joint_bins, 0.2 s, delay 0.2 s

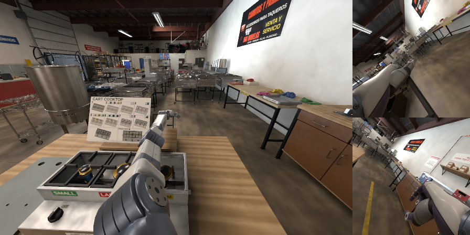R joints 73 79 -87 111 111 -8 -29, 576 -277 936, 46 34 -82, 66 48 57, 17, tips 15 24 124, 15 69 125, 7 43 74, -10 40 66, -21 39 59. L joints 37 67 11 26 42 -26 -6, 434 968 907, 26 41 -87, -49 -72 -49, 0, tips 66 -95 79, 23 -45 56, 5 -44 51, -12 -42 49, -28 -37 55. Torso joints 625. Base. Head 66 25. Camera 88 85 1369, 37 83 -43, 91 -41 0

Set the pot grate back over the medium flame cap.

126 128 130 128 131 128 125 45 128 128 128 128 128 128 128 128 128 128 128 128 128 128 128 132 129 125 128 124 119 133 0 128 128 128 128 128 128 128 128 128 128 128 128 128 128 128 128 128 128 128 128 128
